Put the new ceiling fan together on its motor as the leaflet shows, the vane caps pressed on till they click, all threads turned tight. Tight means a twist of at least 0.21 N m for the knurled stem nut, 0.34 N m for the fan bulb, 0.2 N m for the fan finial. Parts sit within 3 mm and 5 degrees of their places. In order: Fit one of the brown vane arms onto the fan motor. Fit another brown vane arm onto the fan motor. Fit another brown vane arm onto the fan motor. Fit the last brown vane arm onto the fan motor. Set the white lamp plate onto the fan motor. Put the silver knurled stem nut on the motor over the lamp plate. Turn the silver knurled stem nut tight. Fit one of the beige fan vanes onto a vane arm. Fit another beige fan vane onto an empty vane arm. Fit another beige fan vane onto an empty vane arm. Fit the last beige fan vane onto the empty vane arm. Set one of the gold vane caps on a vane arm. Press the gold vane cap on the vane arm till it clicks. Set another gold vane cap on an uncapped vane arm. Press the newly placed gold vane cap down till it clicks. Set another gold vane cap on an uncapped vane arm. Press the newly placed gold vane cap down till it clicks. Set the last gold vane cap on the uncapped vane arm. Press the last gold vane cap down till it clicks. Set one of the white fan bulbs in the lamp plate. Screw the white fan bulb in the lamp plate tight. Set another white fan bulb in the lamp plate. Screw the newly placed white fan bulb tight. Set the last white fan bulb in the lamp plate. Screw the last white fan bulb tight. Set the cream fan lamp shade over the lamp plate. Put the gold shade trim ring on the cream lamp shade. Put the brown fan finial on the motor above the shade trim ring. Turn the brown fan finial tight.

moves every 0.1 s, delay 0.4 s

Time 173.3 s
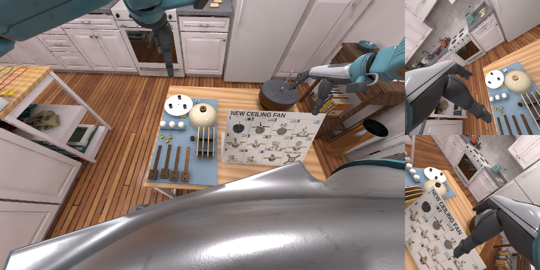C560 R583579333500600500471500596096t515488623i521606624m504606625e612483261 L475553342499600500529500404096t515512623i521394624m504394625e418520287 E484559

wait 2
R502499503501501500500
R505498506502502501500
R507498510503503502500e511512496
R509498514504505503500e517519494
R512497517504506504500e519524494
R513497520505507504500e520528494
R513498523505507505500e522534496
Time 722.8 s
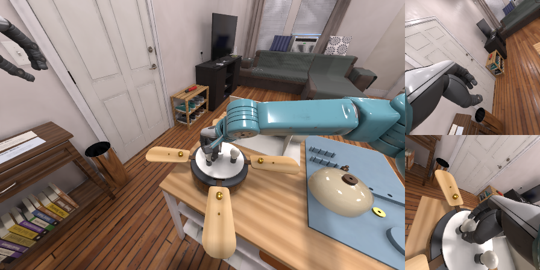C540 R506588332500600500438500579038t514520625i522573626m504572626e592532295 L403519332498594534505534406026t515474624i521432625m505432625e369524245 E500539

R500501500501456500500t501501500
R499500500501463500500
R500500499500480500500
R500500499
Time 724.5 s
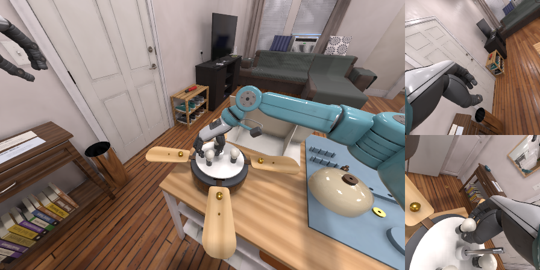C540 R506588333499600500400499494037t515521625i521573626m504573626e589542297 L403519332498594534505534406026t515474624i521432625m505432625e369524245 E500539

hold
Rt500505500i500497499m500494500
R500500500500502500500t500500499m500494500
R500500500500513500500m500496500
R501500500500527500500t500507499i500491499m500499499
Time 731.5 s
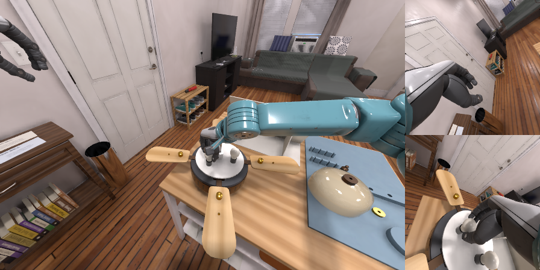C540 R506588333500600500437500578036t513521624i521572625m504571625e593532295 L403519332498594534505534406026t515474624i521432625m505432625e369524245 E500539

R500500500500458500500
R500500499500472501500
hold
hold
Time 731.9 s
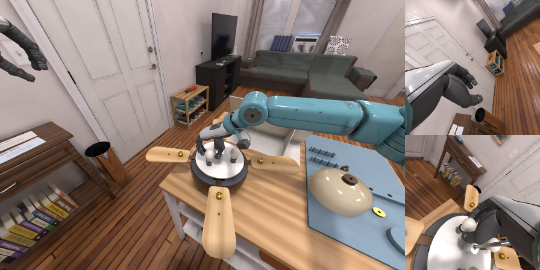C540 R506588333500600500403500526037t515521624i521573625m504572625e592539296 L403519332498594534505534406026t515474624i521432625m505432625e369524245 E500539

hold
R500501501t500503500i500498500m501497500
R500501501501500499500t500505500i500496500m501495500
Rt500505500
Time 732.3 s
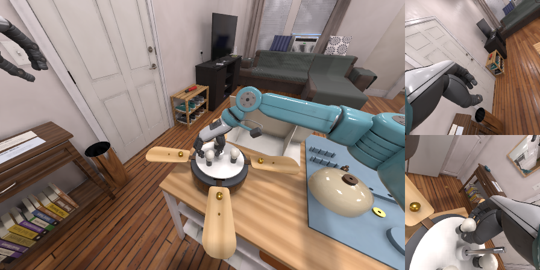C540 R506588333499600500400499494037t515521624i521573625m504572625e589543297 L403519332498594534505534406026t515474624i521432625m505432625e369524245 E500539

R500499500500503500500t500505500i500496500m500495500
R500500500500515500500t500499500i500501500m500495500
R500500500500528500500t500502500i500499500m499500500
R500500499500536500500t501507498i500496499m500499499
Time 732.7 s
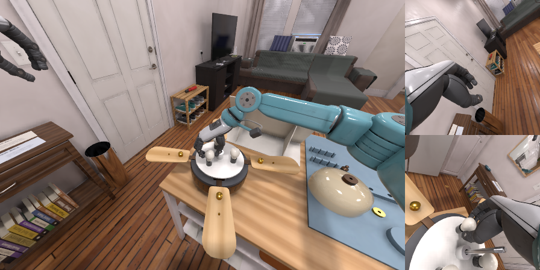C540 R506588333500600500400500494031t515524624i521571625m504568625e589542297 L403519332498594534505534406026t515474624i521432625m505432625e369524245 E500539

R500499499500540500500t502512497i500493498m500499498
R500500499500542501500t502513497i500493498m500497498
R499499499500543501500i499493499m500496499
R499499499499544501500
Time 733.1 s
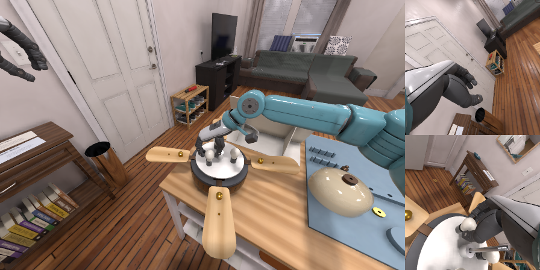C540 R506589333500600500404500528029t514524625i521570625m504567625e593538295 L403519332498594534505534406026t515474624i521432625m505432625e369524245 E500539

R498499500499548501500
R498499500500554500500
R498499500500556500500
R498499501500555500500e451497513
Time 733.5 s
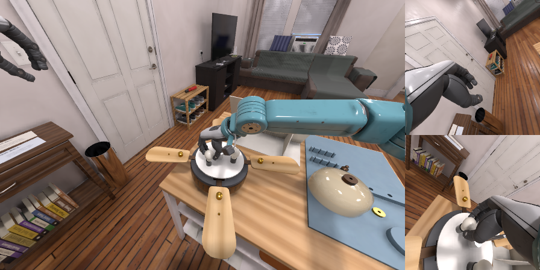C540 R506589333500600500438500579027t514526624i521569625m504566625e592533295 L403519332498594534505534406026t515474624i521432625m505432625e369524245 E500539

R498499500500542500500
R498499500500521499500
hold
Rt505512497
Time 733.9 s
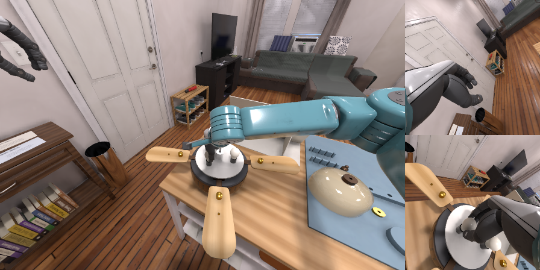C540 R506589333499600500502500600027t513525624i521569625m504566625e581532299 L403519332498594534505534406026t515474624i521432625m505432625e369524245 E500539

hold
R500500500500500500500
hold
hold
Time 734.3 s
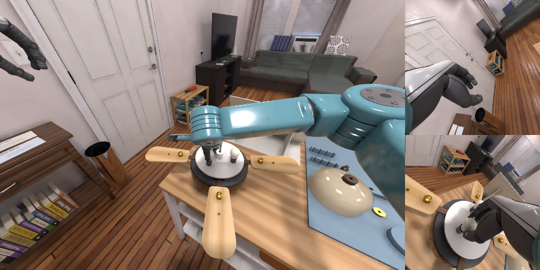C540 R506589333499600501530500595027t513525624i521568625m504566625e571531301 L403519332498594534505534406026t515474624i521432625m505432625e369524245 E500539

hold
R498499501t503507499i500496499m500498499
R498499501499498500500t500501500i500499500m500499500
R498499501499486500500t500499500i500501500m500501500
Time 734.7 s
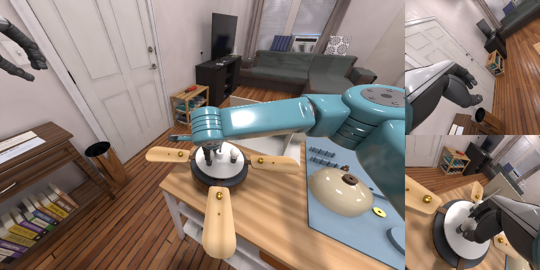C540 R506589332499600501530499595027t514525624i521568625m504566625e572531301 L403519332498594534505534406026t515474624i521432625m505432625e369524245 E500539

R498499501499471499500t500499500i500502500m500502500
R500499500499456499500t501499500i500503500m500503500e537501491
R501500500500447500500t500499500i500503500m500503500
R502500500500447501500t500498500m500503500e540504486
R501500500500450500500m500502500e529500488
R501500501500453500500m500502500
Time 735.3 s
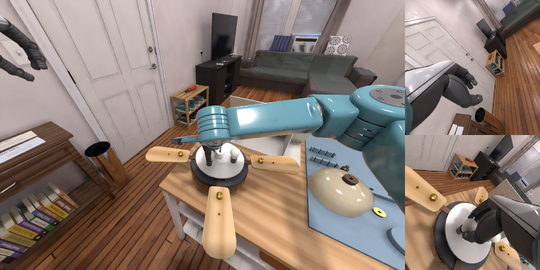C540 R506588333500600500501500600032t514522624i521570625m504568625e581531299 L403519332498594534505534406026t515474624i521432625m505432625e370524245 E500539

R501500501500456500500t501500500
R501500501500458501500
R500500501500457500500
R500500501500456500500
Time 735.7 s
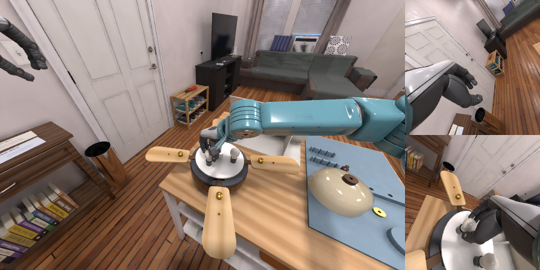C540 R506588333500600500432500573036t514521624i521572625m504571625e593533295 L403519332498594534505534406026t515474624i521432625m505432625e369524245 E500539

R499500500500463500500
R499500499500480501500
hold
hold
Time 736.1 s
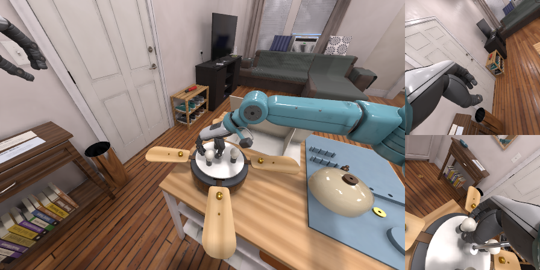C540 R506588333500600500402500519036t515521624i521572625m504572625e592540296 L403519332498594534505534406026t515474624i521432625m505432625e369524245 E500539

hold
Rt500506500i500495500m501495500
hold
Ri500495500m500495500
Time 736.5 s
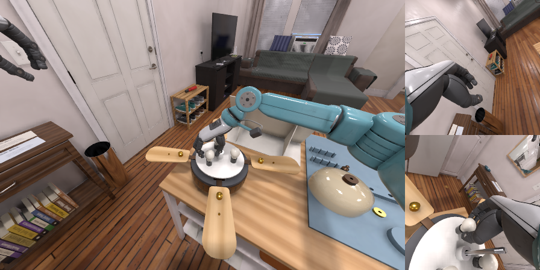C540 R506588333499600500400499494036t515521624i521572625m504572625e589542297 L403519332498594534505534406026t515474624i521432625m505432625e369524245 E500539

R500500500500503499500t500499500i500499500m500495500
R500500500500515499500t500502500i500498500m500499500
R501500500500528500500t501507499i500495499m500499499
R501500500500536500500t501512497i500493498m500499498
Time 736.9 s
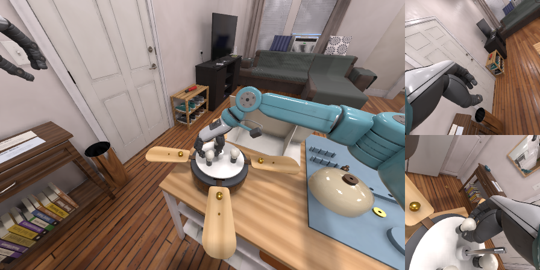C540 R506588333499600500400499494030t515524625i521570626m504568626e589542297 L403519332498594534505534406026t515474624i521432625m505432625e369524245 E500539

R500500500500540500500t502513497i500491498m500497499
R499500499500542501500t502512497m500496499
R499499499500543501500i499491498
R499499500500544501500
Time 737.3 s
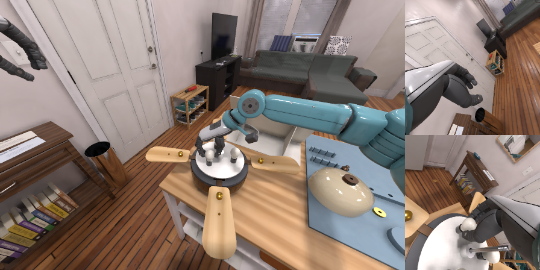C540 R506588333500600500404500528028t514525625i521569626m504567625e593538295 L403519332498594534505534406026t515474624i521432625m505432625e369524245 E500539

R499499500500548500500
R498499500499553500500
R498499500500556500500
R498499501500555500500e451498513
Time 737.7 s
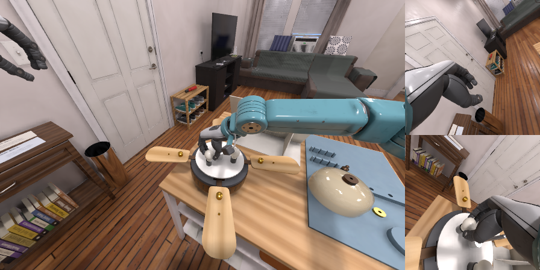C540 R506589333500600500439500579027t514525624i521568626m504566625e592532295 L403519332498594534505534406026t515474624i521432625m505432625e369524245 E500539

R498499500500542500500
R499499500500521500500
Rt505513497
hold
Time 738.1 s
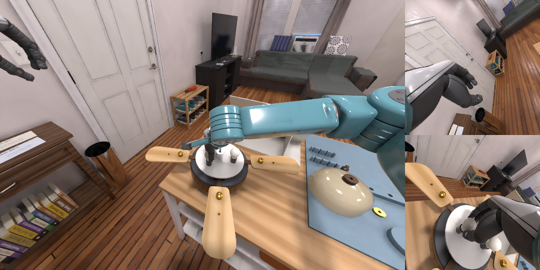C540 R506589333499600500512500599027t513525624i521568625m504566625e576531300 L403519332498594534505534406026t515474624i521432625m505432625e369524245 E500539

hold
Rt502506499i500496499m500499500
R498499501500498499500t499500500i500499500m500500501
R499499500500486499500t500499500i500501500m500501500
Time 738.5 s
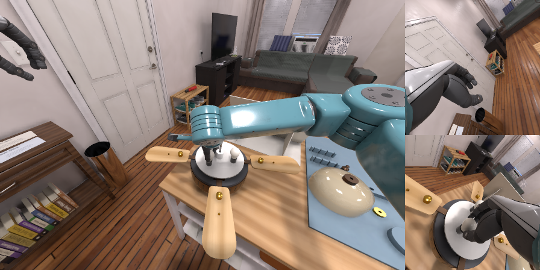C540 R506588332499600501530500595027t513525624i521568626m504566625e572531301 L403519332498594534505534406026t515474624i521432625m505432625e369524245 E500539

R499499500499471500500t500499500i500502500m500502500
R500500500499456500500t500498500i500503500m500502499e540499490
R501500500500447500500t500498500i500503500m500503500
R501500500500447500500t500497500i500503500m500503500
R501501500500450500500e529500488
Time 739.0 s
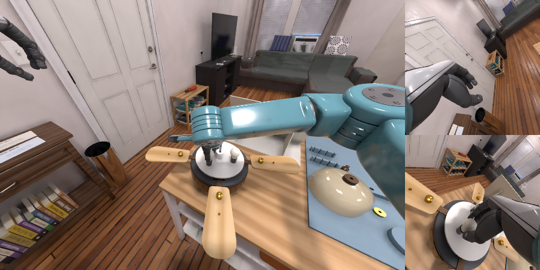C540 R506588333500600501516499599030t513523625i521569626m504567626e577531300 L403519332498594534505534406026t515474624i521432625m505432625e370524245 E500539

R501500501500453500500t501500500m500502500
R501499501500457500500m500502500
R500500501499459501500t502501500
R500500501500459500500
